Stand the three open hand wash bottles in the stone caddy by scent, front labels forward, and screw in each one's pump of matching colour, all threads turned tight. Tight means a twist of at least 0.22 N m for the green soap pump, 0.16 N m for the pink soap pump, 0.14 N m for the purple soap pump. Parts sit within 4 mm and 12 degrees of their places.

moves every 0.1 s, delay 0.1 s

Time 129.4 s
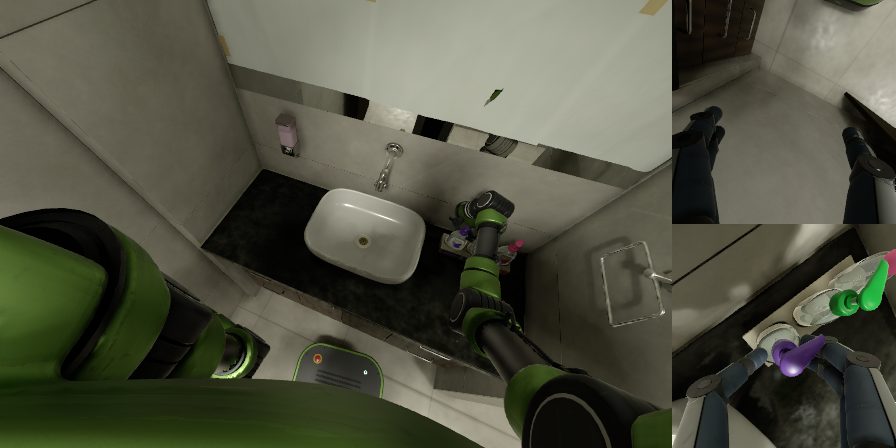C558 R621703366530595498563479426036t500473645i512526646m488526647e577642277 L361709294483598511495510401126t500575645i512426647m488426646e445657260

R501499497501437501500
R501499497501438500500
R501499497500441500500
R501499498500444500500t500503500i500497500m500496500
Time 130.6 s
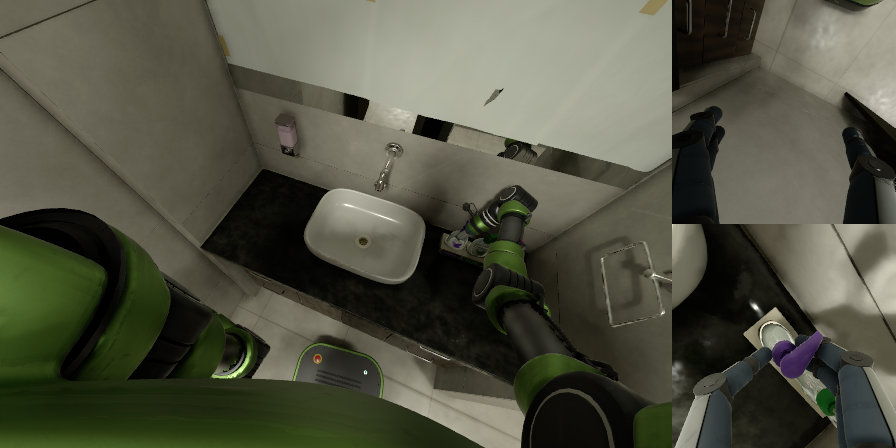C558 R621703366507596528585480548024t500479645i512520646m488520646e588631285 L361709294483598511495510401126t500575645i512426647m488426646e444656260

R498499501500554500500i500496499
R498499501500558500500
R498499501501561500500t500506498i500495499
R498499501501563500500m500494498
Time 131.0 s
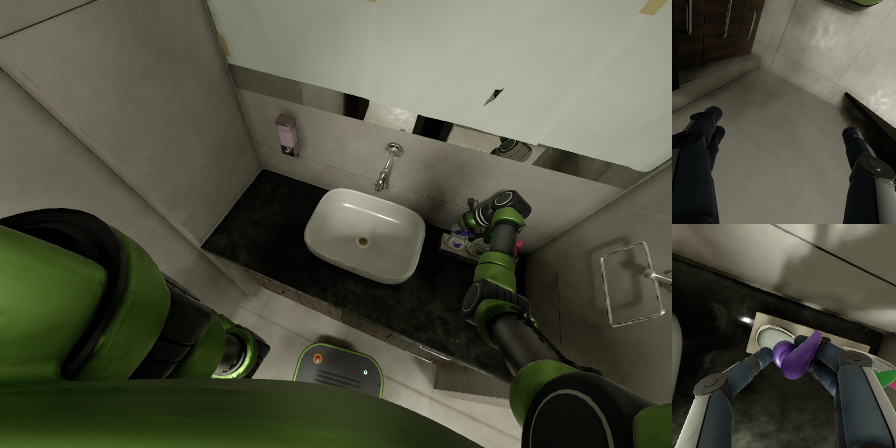C558 R621704366522596518597479489022t500480645i512519646m488519647e583638279 L361709294483598511495510401126t500575645i512426647m488426646e444657260

R499499502501563500500t500507498
R499499502501562500500m500493498
R500499502501559500500t500508498i500494498
R500499502501556500500
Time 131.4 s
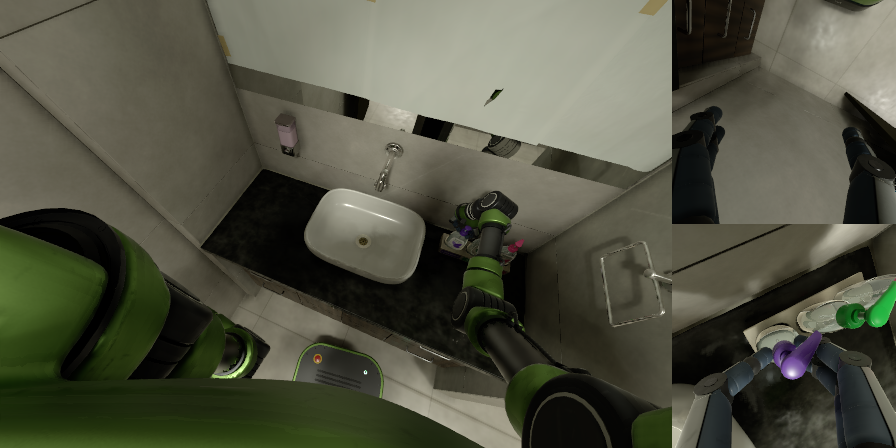C558 R621704367529596498563479425022t500480645i512519646m488519647e578641277 L361709294483598511495510401126t500575645i512426647m488426646e445657260

R500499501500551500500
R501499501500544500500t500506498i500496499m500494498
R500499500500529499500t500502499i500498499m500498499
R500499499501511499500t500499500i500501500m500501500
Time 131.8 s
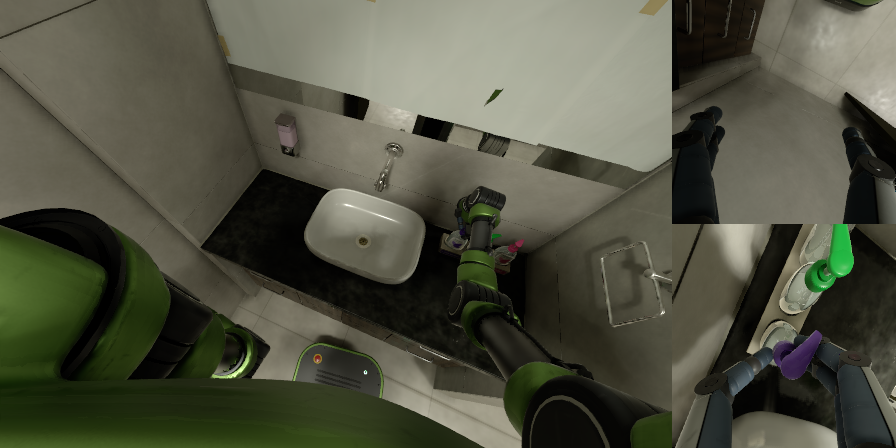C558 R622704367522596481506479402022t500480645i512519646m488519647e576639281 L361709294483598511495510401126t500575645i512426647m488426646e444657260

R499499498501490500500t500498500i500502500m500502500
R499500497500473500500t500497500i500503500m500503500
R499499497500460500500t500496500i500504500m500504500
R498500497500452500500t500495500i500505500m500506500
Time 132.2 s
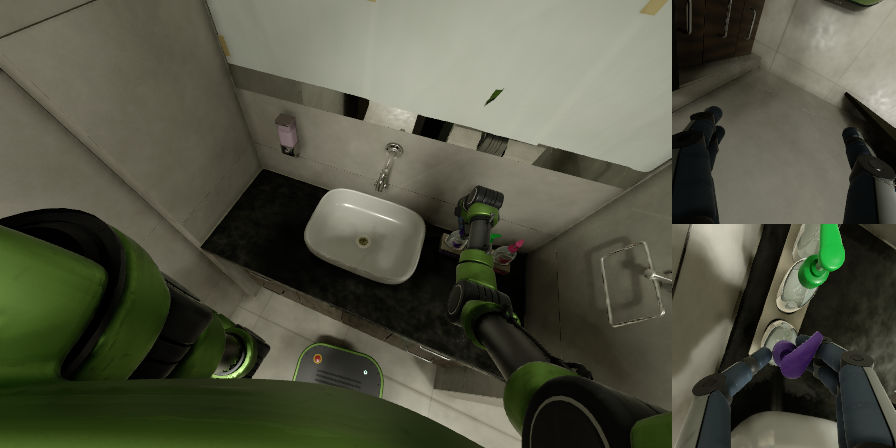C558 R621704367523596482508480402027t500478645i512521647m488521647e576640280 L361709294483598511495510401126t500575645i512426647m488426646e445656260

R499500496500446500500
R500499496500442501500t500497500i500503500
R500499496500439501500
R500499497500437501500
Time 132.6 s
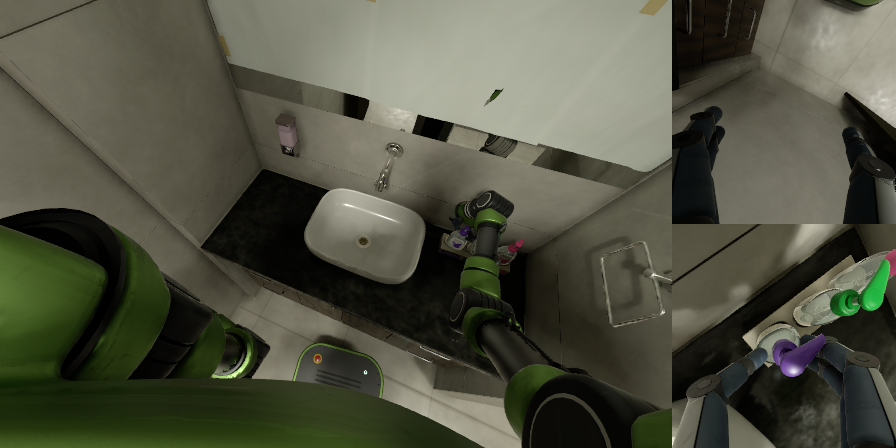C558 R621704366530595498563479426037t500473645i512526647m488527647e578642277 L361709294483598511495510401126t500575645i512426647m488426646e445657260

R501499497501437501500
R502499498501438501500
R501499497500441501500
R501499498500444500500t500503500i500497500m500497500
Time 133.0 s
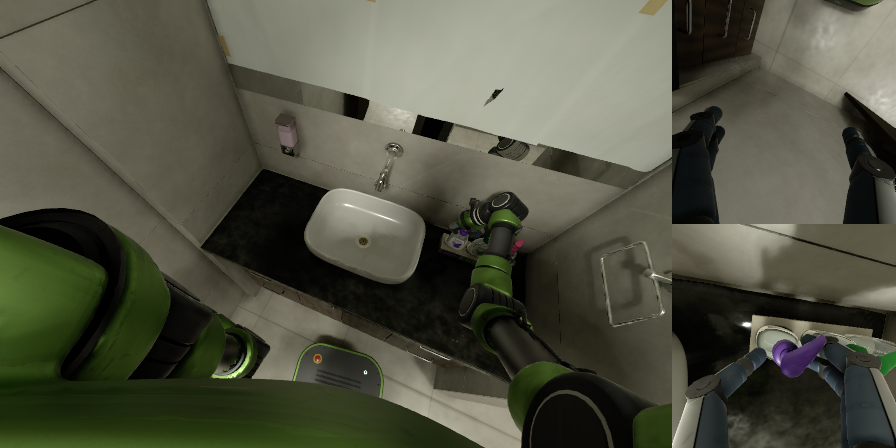C558 R621704366522596519597479490038t500472645i512527647m488527647e583639279 L361709294483598511495510401126t500575645i512426647m488426646e444657260

R501499498500450500500t500502500i500498500
R502499498500456500500i500498500
R501498498500470500500t500502500i500498500m500498500
Rt500501500i500499500m500499500
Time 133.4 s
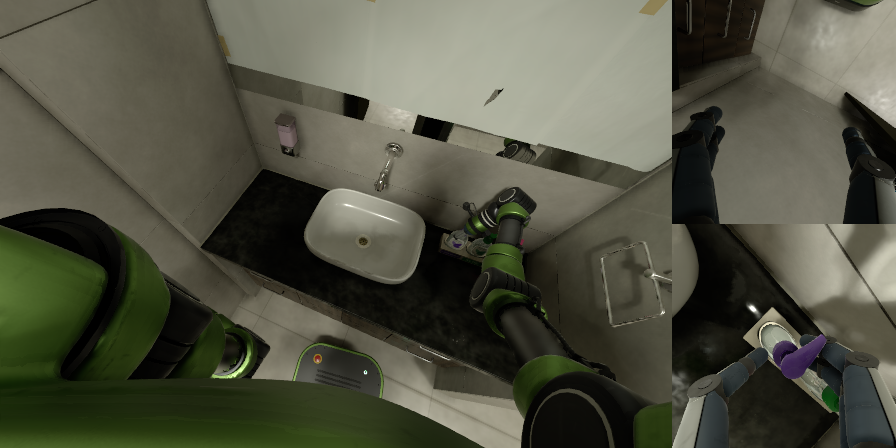C558 R621704366507596529585479549034t500474645i512525647m488525647e588631285 L361709294483598511495510401126t500575645i512426647m488426646e444656260

Rt500503499i500498499m500497499
R500499499500499500500t500500501i500499500m500500499
Rm500501500
Rt500499501
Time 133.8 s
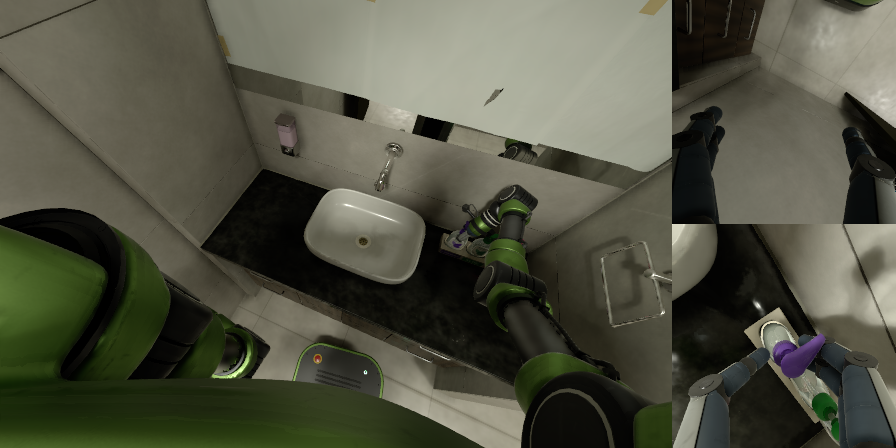C558 R621704365503596529577479560030t500476645i512524646m488523646e589629287 L361709294483598511495510401126t500575645i512426647m488426646e444656260

Rt500504500i500497501m500498501
R499499499500502500500t500506499i500495500m500496500
R499499499500504500500i500495500m500495500
R498499499500515500500i500497499m500498499
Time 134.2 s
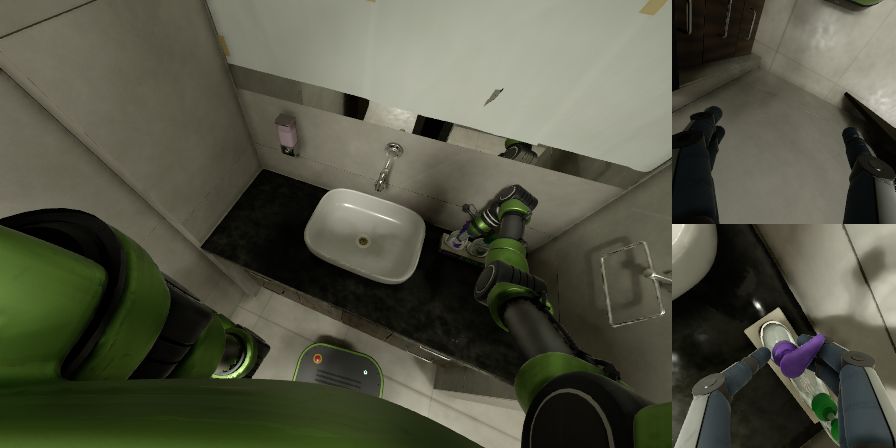C558 R621704365503596529577480560027t500478646i512522647m488522647e589629287 L361709294483598511495510401126t500575645i512426647m488426646e444656260

R498499500500528500500t500506498i500496498m500497498
R498499500500540500500t500509497i500494498m500494498
R498499500500548500500
R498499500500554500500
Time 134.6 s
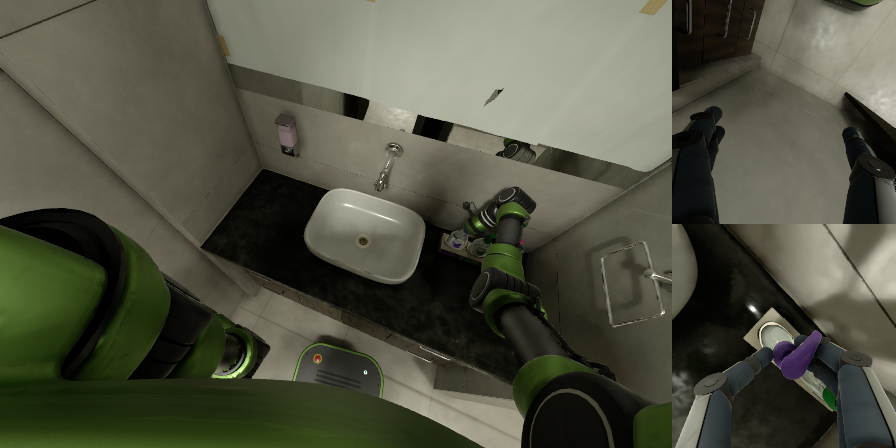C558 R621704366511596527591480536023t500480645i512520646m488520646e587633284 L361709294483598511495510401126t500575645i512426647m488426646e444656260

R497499501501558500500
R498499501501561500500i500494498
R498499502501563500500m500494498
R499499502500563500500
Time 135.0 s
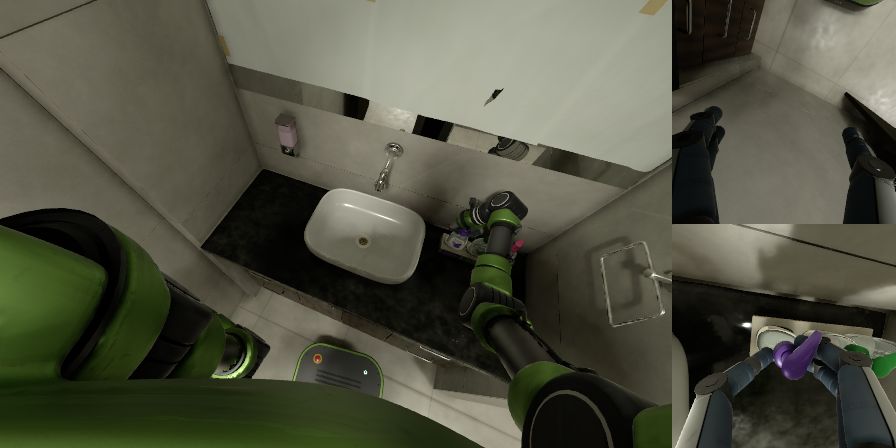C558 R621704366526596514593479471022t500481645i512520646m488520646e581640278 L361709294483598511495510401126t500575645i512426647m488426646e444657260

R499500502500562500500
R500500501501559500500
R501499501501556500500
R501499501501550499500
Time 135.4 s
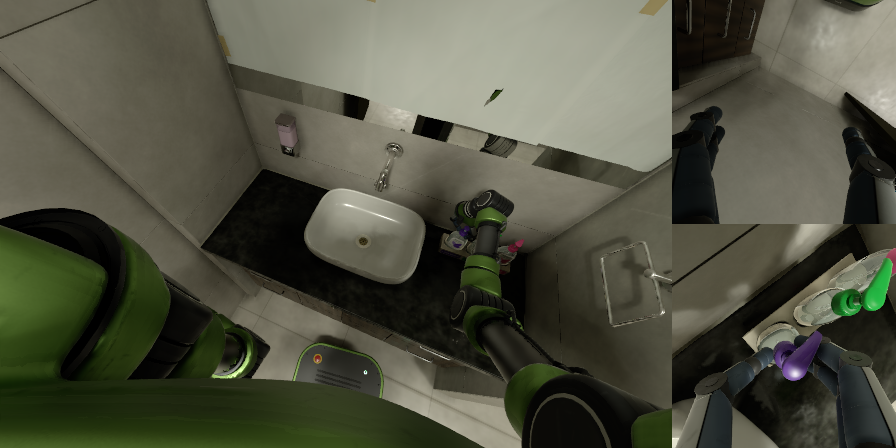C558 R621704367528596492548479415022t500481645i512519646m488520646e577641278 L361709294483598511495510401126t500575645i512426647m488426646e445656260

R501499501500544499500t500505499i500496499m500495499
R500500500501529499500t500502500i500499500m500497500
R499500499501512500500t500499500i500502501m500499500
R498500498500490500500t500497500i500504500m500500499
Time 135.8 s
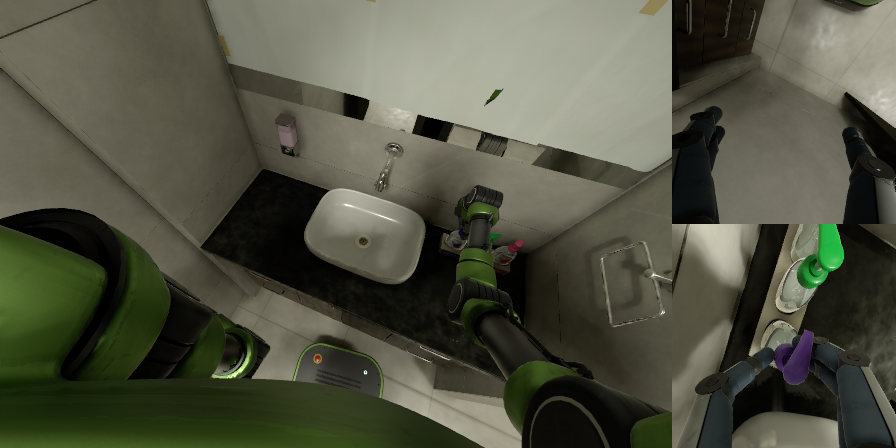C558 R622704367521595479498479402022t500481645i512517646m488523647e576639282 L361709294483598511495510401126t500575645i512426647m488426646e445656260

R498500497500472500500t500496500i500505500m500501499
R499500497500458500500t500495500i500506500m500503499
R499499497500449500500t500494500i500506500m500504500
R499499496500443501500
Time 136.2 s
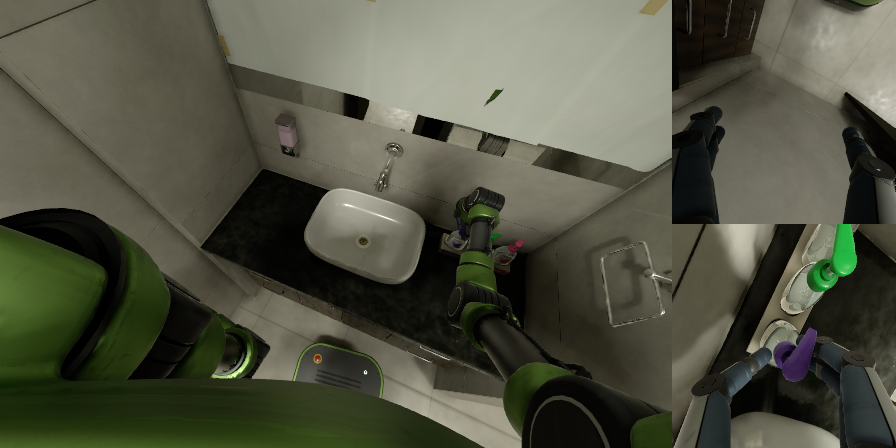C558 R621704367526595485521479405029t500477645i512522646m488524646e576640279 L361709294483598511495510401126t500575645i512426647m488426646e445656260

R500499496500439501500
R500500496500436501500
R501500497501434500500
R501499497501434501500
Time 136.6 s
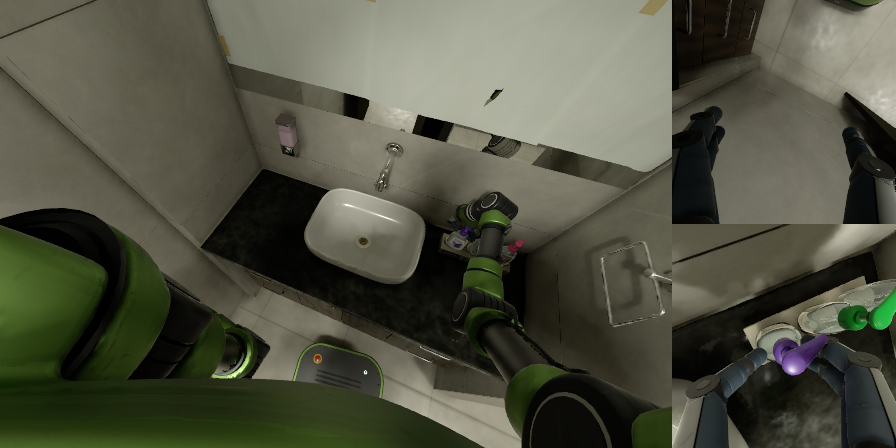C558 R621704366529596505579479442037t500473645i512526646m488527646e579641277 L361709294483598511495510401126t500575645i512426647m488426646e445657260

R502498497500435501500
R502499497500438501500
R502499498500442500500t500502500i500498500m500497500
R501499498500447501500i500499500m500499500
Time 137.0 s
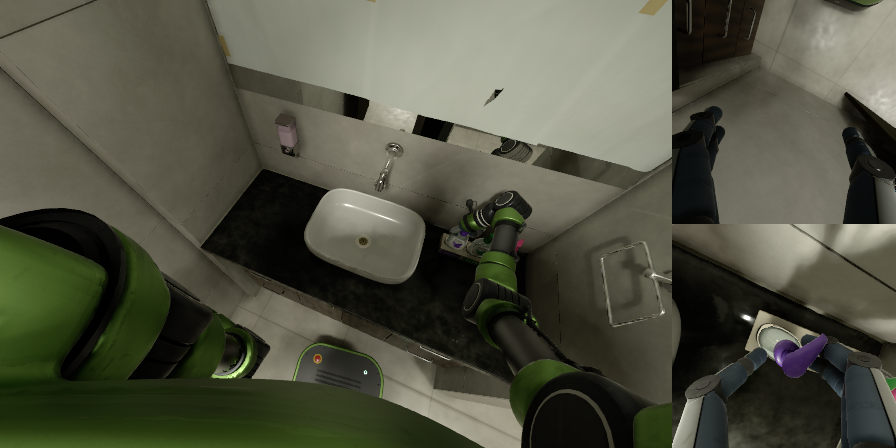C558 R621704366517596524597479516037t500473645i512527646m488527646e585636281 L361709294483598511495510401126t500575645i512426647m488426646e444657260

R501498498500454500500m500498500
R500498498500468500500t500501500i500499500
Rt500504499i500497499m500496499
Rt500500501i500501500m500500501
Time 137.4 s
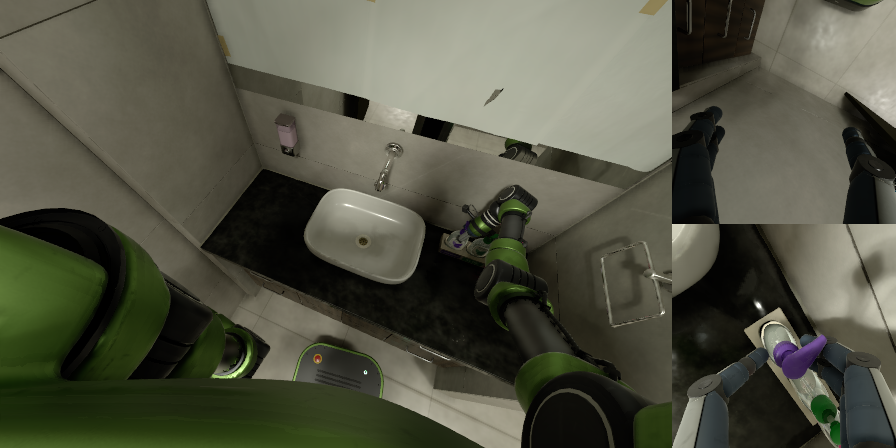C558 R621704365501596530573479565034t500474645i512526646m488525646e590628288 L361709294483598511495510401126t500575645i512426647m488426646e444656260

Rt500503500i500498500m500498500
Rt500505499i500496500m500495499
Rt500502500i500498501m500497500
R501499499500501500500t500503501i500497501m500496501
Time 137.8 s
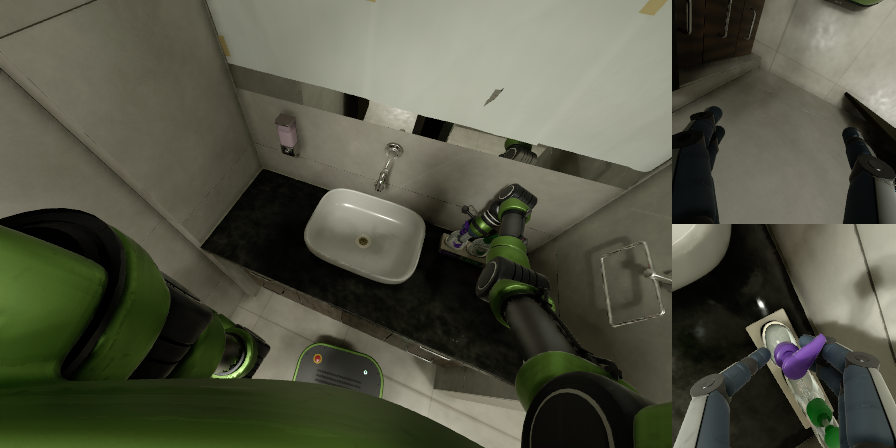C558 R621704365499596530570479568028t500478645i512524646m488522646e590628289 L361709294483598511495510401126t500575645i512426647m488426646e444657260

R502499499500503500500t500498501i500496501m500501501
R502499499500505500500i500495500
R501499499500508500500t500502499i500499499m500497499
R500499499500514500500t500509498i500496498m500492498
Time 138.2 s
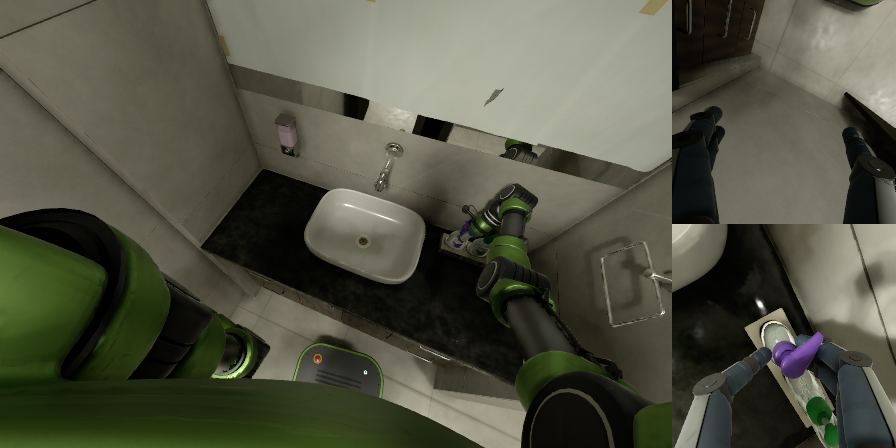C558 R622704365500596529572479566026t500477646i512520647m488522647e590628289 L361709294483598511495510401126t500575645i512426647m488426646e444657260

R499499499500520500500t500510497i500495498m500492498
R498500499500524500500t500510497i500493498m500491497
R498499499500526500500t500511496i500492497m500489496
R498500499500526500500t500512496i500491497m500487496
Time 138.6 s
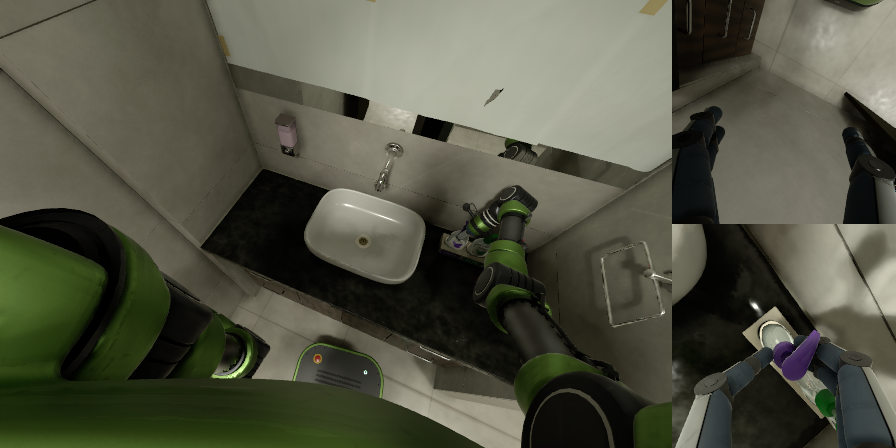C558 R622704366506596528584480550022t500480645i512519646m488521647e589631286 L361709294483598511495510401126t500575645i512426647m488426646e444656260

R499499499501526500500t500514495i500491497m500486495
R499500500501521500500t500515494i500490496m500485494
R500499500501516500500t500516494i500489496m500484494
R499499499500511500500t500515494
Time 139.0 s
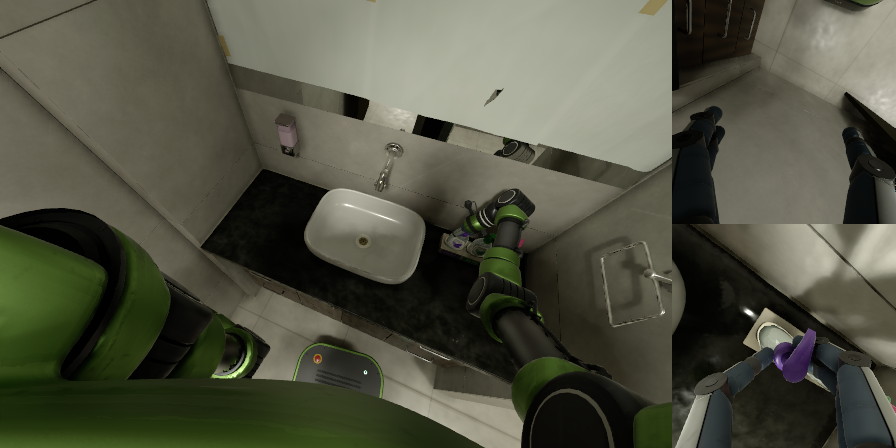C558 R622704366515596525595479523020t500481644i512518646m488520647e586635282 L361709294483598511495510401126t500575645i512426647m488426646e444657260

R500499499500499500500
hold
hold
hold
